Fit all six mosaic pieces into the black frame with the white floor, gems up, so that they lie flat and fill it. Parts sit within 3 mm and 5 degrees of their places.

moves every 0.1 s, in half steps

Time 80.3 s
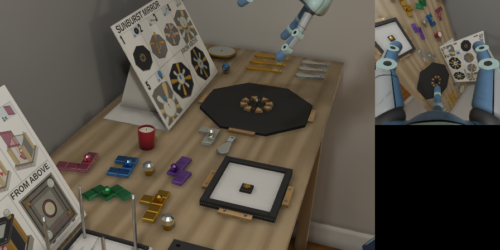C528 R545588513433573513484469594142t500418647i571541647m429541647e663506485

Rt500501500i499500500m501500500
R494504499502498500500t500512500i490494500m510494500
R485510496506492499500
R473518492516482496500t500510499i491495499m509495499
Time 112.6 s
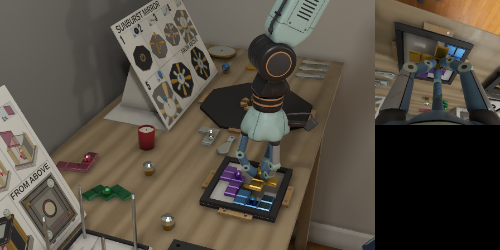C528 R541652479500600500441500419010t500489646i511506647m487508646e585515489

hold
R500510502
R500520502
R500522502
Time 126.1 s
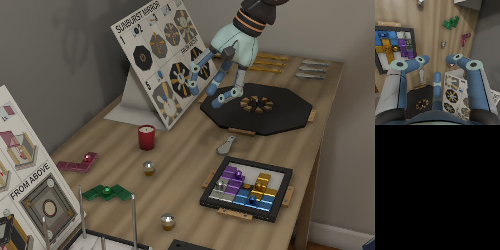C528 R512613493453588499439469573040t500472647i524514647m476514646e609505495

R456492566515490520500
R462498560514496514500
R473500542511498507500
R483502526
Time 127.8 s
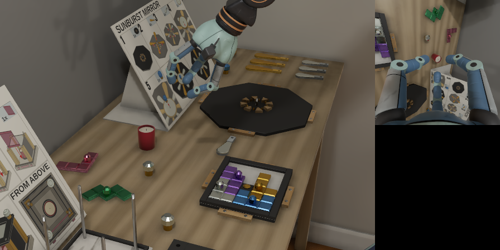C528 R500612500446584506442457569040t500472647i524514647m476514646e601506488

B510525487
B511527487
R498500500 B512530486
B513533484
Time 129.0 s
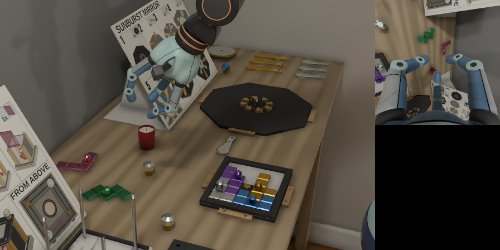C528 R481612477447584515453457577040t500472647i524514647m476514646e579506450

B515538481
B515538481
B514536482
B514535483
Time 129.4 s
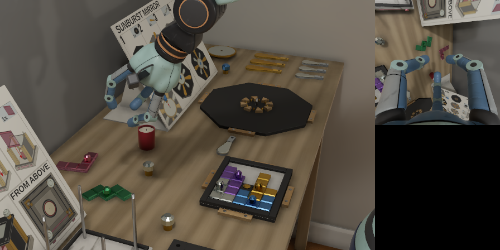C528 R473612469448584518457457579040t500472647i524514647m476514646e570506436

B514534483
B513532484
B512530485
B511528486
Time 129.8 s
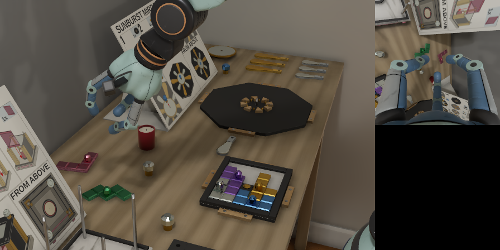C528 R466612463449584520461457581040t500472647i524514647m476514646e561506425

B510526487
B509523488
B508521489
B507518491
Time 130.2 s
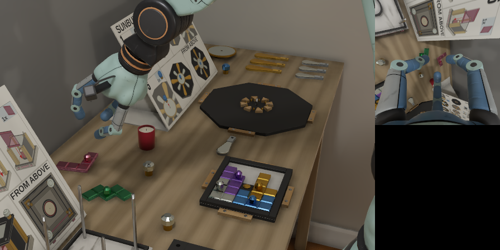C528 R460612458450584522465457583040t500472647i524514647m476514646e554506417

B506515493
B505512494
B503508496
B502505498
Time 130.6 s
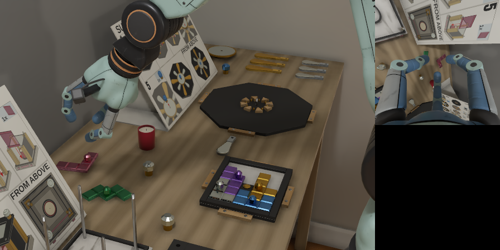C528 R457613456450584523466457583040t500472647i524514647m476514646e550506413

hold
hold
hold
R497506510500500498500
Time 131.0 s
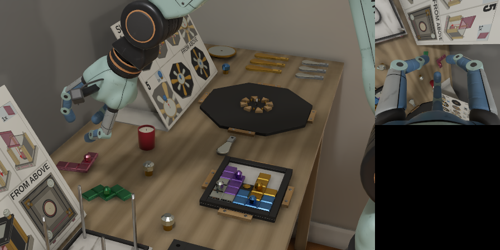C528 R457612456450584523466457584040t500472647i524514647m476514646e550506413

R493512523501500494500
R489520540501500490500
R489526552501500490500
R485538569505500491500
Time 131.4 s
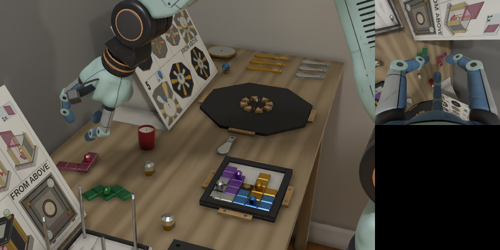C528 R455616464456586523463459583040t500472647i524514647m476514646e543509417

R479546584509498493500
R476552596511498494500
R476554604511496494500
R477554602509496493500
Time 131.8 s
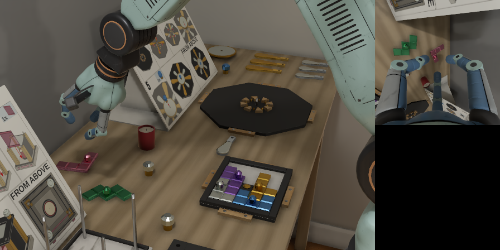C528 R450627484460587528459455580040t500472647i524514647m476514646e531518428

R480554591504496487500
R480552579493496477500
R481552569481496464500
R485552556472496459500
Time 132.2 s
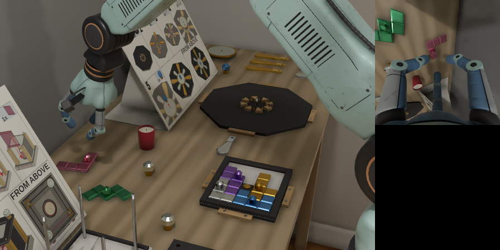C528 R446639502475594521449469580040t500472647i524514647m476514646e519534442

R488552544468496460500
R490550532473498467500
R495550521481498478500
R497538510491498491500
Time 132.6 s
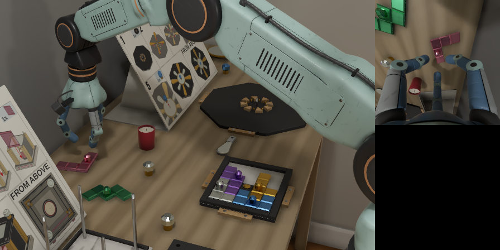C528 R445649508497600502444497582040t500472647i524514647m476514646e509559455

R499528504
hold
R500504500
hold
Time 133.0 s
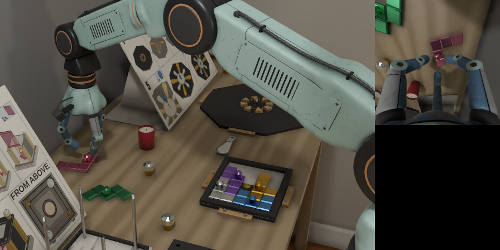C528 R445654509500600500443500582040t500472647i524514647m476514646e508563456

R500500500
hold
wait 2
R496512499500502500500t500505500i496497500m504498500
R494524497
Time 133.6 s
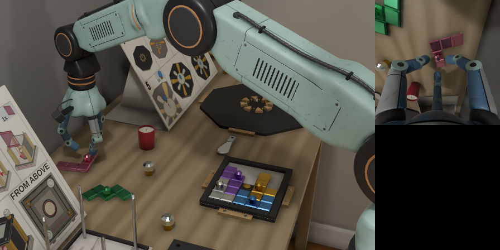C528 R444656509500600500444500583035t500475647i522513647m477513646e508564456

R494530497t500505500i496497500
R496528497t500505500i495497500m504498500
R498520498t500505500m504498500
R500512500t500505500i495498500m504498500
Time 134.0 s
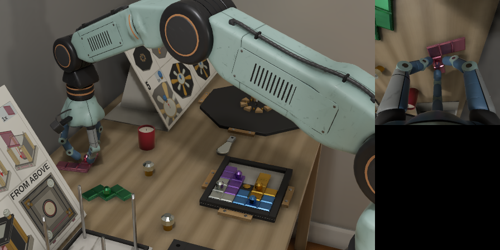C528 R444661508500600500444500583024t500481647i517510647m482511646e506567457

R500506500t500505500i495498500m504498500
Rt500505500i495497500m504498500
Rt500505500i495497500m504498500
Rt500505500i495497500m504498500
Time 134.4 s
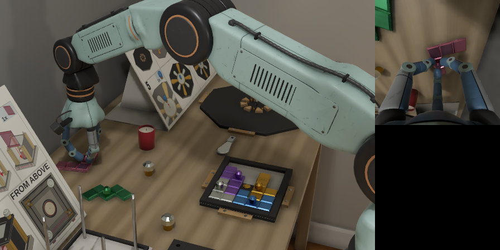C528 R444661508500600500444500583013t500487647i512507648m486508647e506568457

Rt500501500i499499500m504497500
Rt500504498i495497497m504498498
Rt500508496i490494494m508495495
Rt500510494i487492492m511493493
R500498500t500508496i490494494m509495495
R500486500
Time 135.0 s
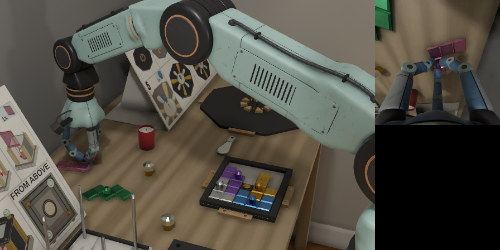C528 R444661508500600500444500583011t500488646i511507647m487508646e506568457

R502472500
R516450500500494500500
R532434498500486498500
R562434494500478498500
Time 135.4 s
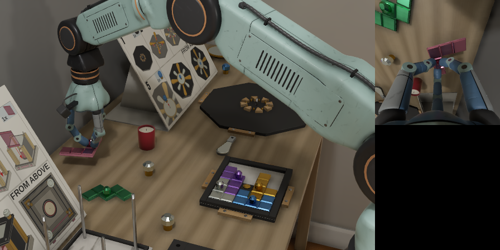C528 R449650508500600500438500578011t500488646i511507647m487508646e509559455

R587448490500470500500t500509495i488493493m510494494
R604466490500464500500t500510495m511493494
R610482489500460498500t500511495i486492492m512493493
R610492489498456498500
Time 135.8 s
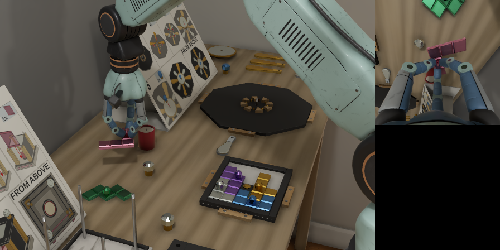C528 R471643505499600500418499558010t500488646i511507647m487508646e521538451

R608498490498456498500
R606500490500456498500
R604500490500454498500
R604500490500454498500
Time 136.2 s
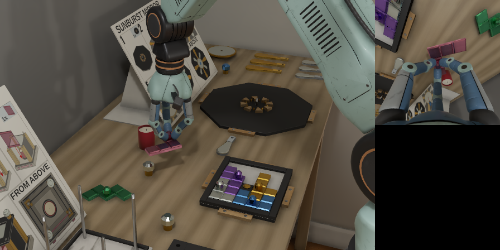C528 R495643503499600500404499526010t500488646i511507647m487508646e532527448

R606500490500454498500
R606498490500454498500
R608498490500454498500
R610500489500456498500
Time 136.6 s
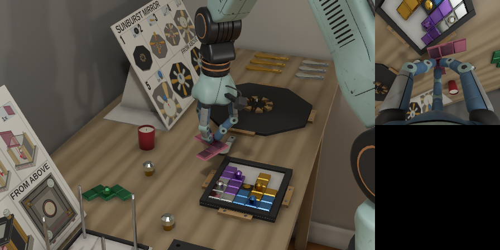C528 R518643501499600500400499492010t500488646i511507647m487508646e542519445

R608502490500460498500
R610508489500462498500
R606514490500466498500
R587524490500474498500
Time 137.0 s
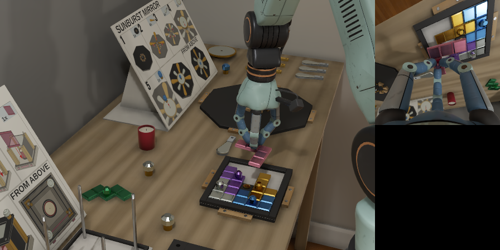C528 R541646498499600500406499466010t500488646i511507647m487508646e551516445

R564532494500482498500
R534532497500490498500
R514524500
R504512499502498498500
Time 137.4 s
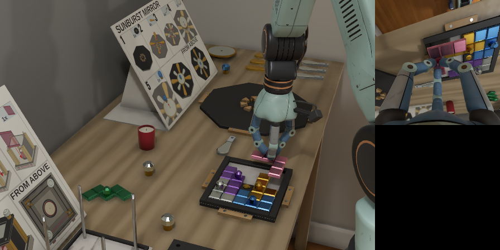C528 R548651498499600500408499460010t500488646i511507647m487508646e553517449

hold
hold
hold
hold
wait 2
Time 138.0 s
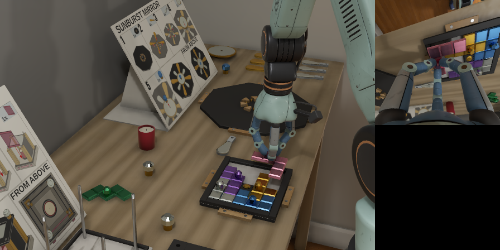C528 R548652497500600500408500460010t500488646i511507647m487508646e553517449

R496502499498500498500
R493506495496498497500
R494512497496498497500
R498516500
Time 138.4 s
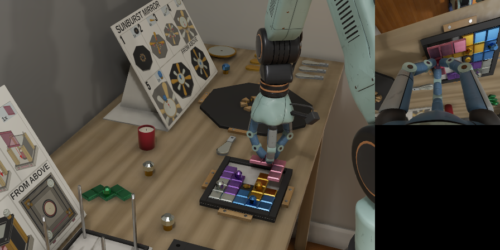C528 R547654497502600498409501459010t500488646i511507647m487508646e552519450

R500520500i487491492
R500520498t500509495i489492493m511494494
R500516500t500507497i491493495m508495496
R500514500
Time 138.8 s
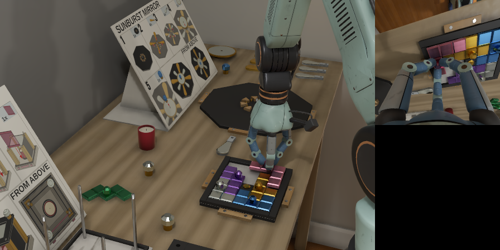C528 R547658497502600498409501459011t500488647i511506647m487508646e551521453

R500512500t500507496
R500510500t500508496
R500508500
R500506500
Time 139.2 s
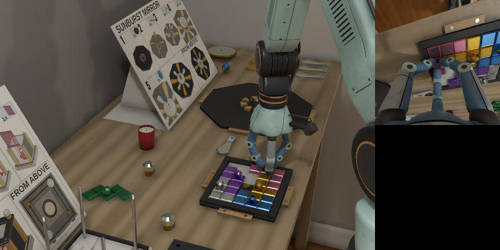C528 R547660497502600497409501459011t500488647i511506647m487507646e550522454

hold
Ri490493494m509495495
Rt500509495i489493493m511494494
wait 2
Rt500505498i494496497m505497497
Rt500500501i500500501m500500501
Rt500498500i502501500m498501500
Rt500496500i503502500m497502500
Rt500493499i505503499m495503499
Rm495503500
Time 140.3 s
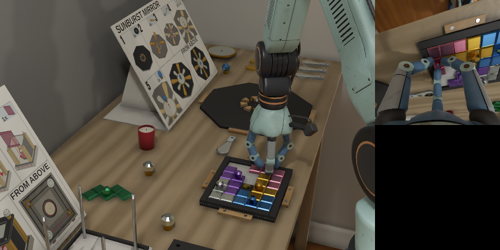C528 R547660497502600498409501459021t500482646i515509646m483510646e550522455

R500498500t500495500i505503500m497502501
R500488500t500491500i508505500m494504500
R498474500500500502500m495503500
R496452499t500495500
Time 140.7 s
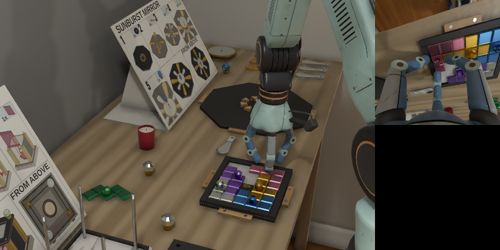C528 R547656497501600498409500459037t500473646i523513646m477513646e551521453

R489434495504500503500
R475432491517500504500
R460438487529498506500
R437444480536498511500
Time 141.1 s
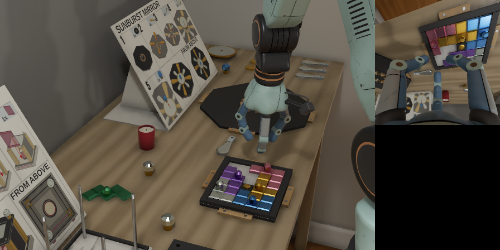C528 R540642495497599514409503458039t500472646i524514646m476514646e553512438

R416454477536498515500
R398470473526496517500
R389484472515496518500
R383494473506494517500
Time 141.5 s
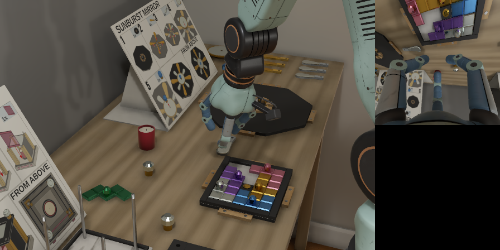C528 R517636490485594531410500457040t500472646i524514646m476514646e552507425

R381498471502494514500
R383500471498494512500
R379500472496492513500
R383504471493492511500
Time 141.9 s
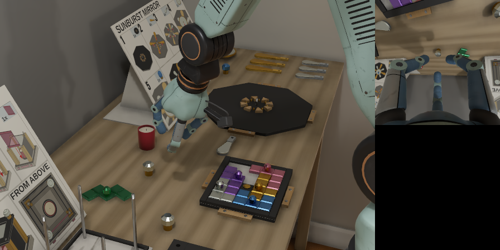C528 R492635484476593529412492452040t500472646i524514646m476514646e545510425

R385506473491494507500
R394514476483494496500
R402524479476494483500
R417538485472496473500
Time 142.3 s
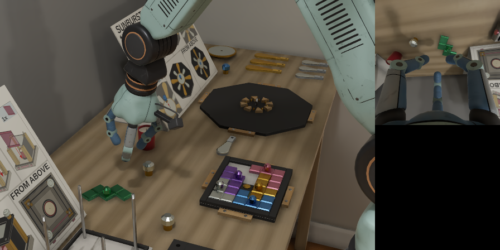C528 R470639479482597515414491450040t500472646i524514646m476514646e533517430

R428550489469498468500
R449558493476498473500
R469560496487498481500
R487546496495498491500
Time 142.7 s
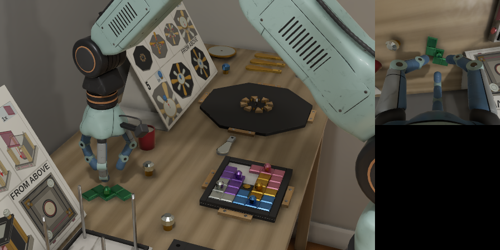C528 R460651477500600500413500450040t500472646i524514646m476514646e517533438

R496532499
R500516500
hold
hold
hold
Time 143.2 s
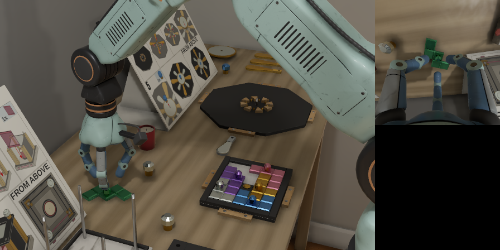C528 R460654477500600500414500450040t500472646i524514646m476514646e515536439

hold
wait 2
R498512498t500505500i496498500m503498500
R498524498500498500500
R498528498500496500500t500505500i496498500m503498500
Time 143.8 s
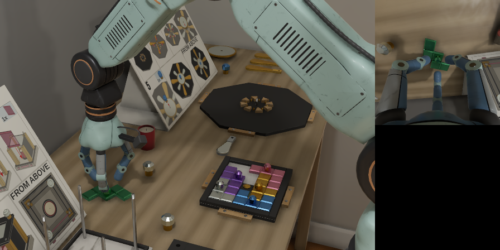C528 R460657476500600500414500449034t500476646i521513646m478513646e514537440

R498528498t500505500i496497500m504498500
R500520498t500505500
R500512500t500505500i496498500m504498500
Rt500505500i496498500m504498500
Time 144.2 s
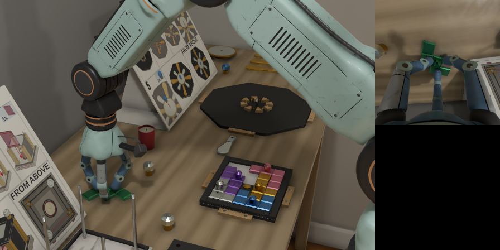C528 R460661476500600500414500448024t500482646i517510646m482511646e512540441

Rt500505500i496498500m504498500
Rt500505500i496497500m504498500
Rt500505500i496497500m504497500
Rt500505500i496497500m504497500
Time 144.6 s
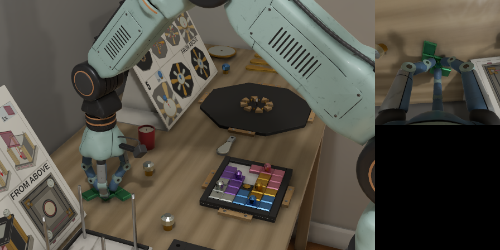C528 R460661476500600500414500448014t500487647i513508647m486508646e512540441

Rt500499500i500500499m504497500
Rt500504498i495497497m503498498
Rt500508496i490494495m508495495
Rt500509495i489494494m509495494
R502488500i490494495
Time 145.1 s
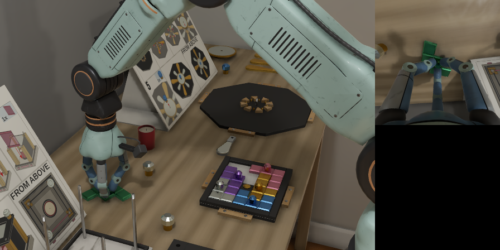C528 R460661476500600500414500448011t500488647i512507646m488507646e512540441

R502472500t500508496
R512454502500506500500
R527440506500516500500
R554438515500526500500
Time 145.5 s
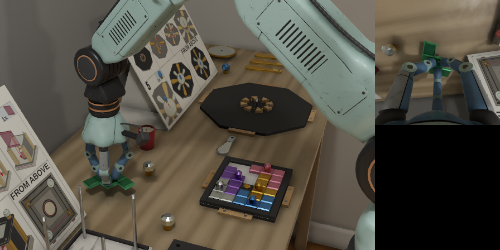C528 R462652477500600500412500453011t500488646i512507646m488507646e517533439

R578448522500534500500
R590466524500540500500
R596482526500544498500t500509496i489492494m510494495
R596492526500548498500t500510495i487491493m512493494
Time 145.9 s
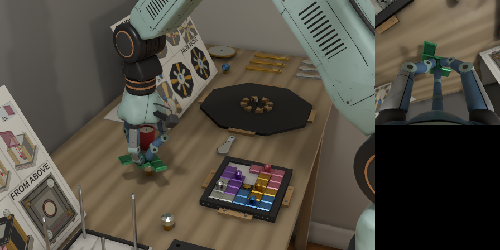C528 R482644482499600500402499481011t500488646i512507646m488507646e529523438

R596498526500548498500i489492493m510494494
R598500527500550498500i488492493m511494494
R594500526500548498500
R594500526500548500500t500511494i487492492m512493493
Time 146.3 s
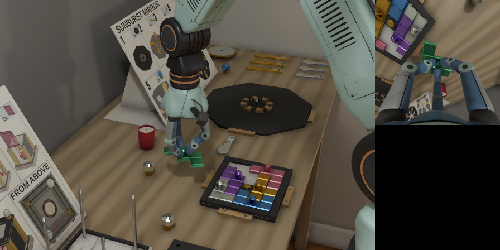C528 R503644487500600500402500518010t500488646i512507646m488507646e538518439

R600502525500548500500
R598506525500542498500
R594512526500538498500
R578522522500528498500
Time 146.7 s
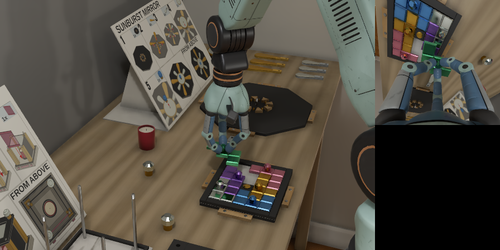C528 R524645493500600500413500549010t500489646i512507646m488507646e545516442

R558530514500520498500
R533530508502510498500t500509496i489493494m510494494
R512524502502504498500t500508496i491493495m509495495
Ri491494495m508495495
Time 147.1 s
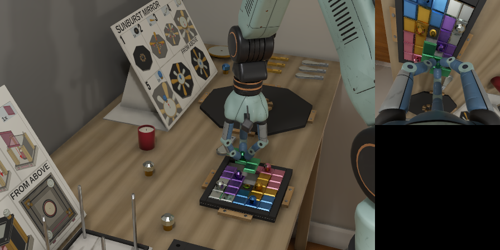C528 R532651495500600500418500557011t500488646i512507646m488507646e547518446

R500504500t500508496
hold
hold
hold
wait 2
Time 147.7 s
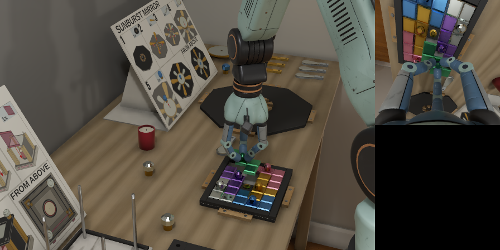C528 R532652495501600500418501557011t500488646i512507646m488507646e546519447

R500510502498500500500
R500520502496502501500
R500522502496502501500
R500520500
